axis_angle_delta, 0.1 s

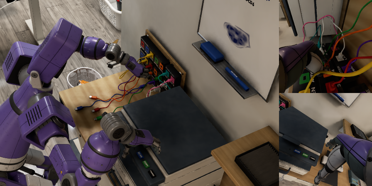R 341 -481 459, 0 0 -100, 100 0 0, 96, tips 15 -12 123, 21 106 124, 4 106 125, -13 107 122. L 669 169 166, 81 8 -57, -10 100 -1, 2, tips 15 -34 124, 16 -59 126, 7 -45 63, -10 -44 55. Base. Camera -61 -1308 1675, 30 64 -71, 92 -38 4

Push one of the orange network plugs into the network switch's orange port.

right position: 0.0 0.0 0.0
left position: 0.7 0.1 -0.2; gripper: 0.0; thumb: 0.4 -3.1 -1.4; index: 0.5 3.1 -1.5; middle: 0.0 0.0 0.0; ring: 0.0 0.0 0.0
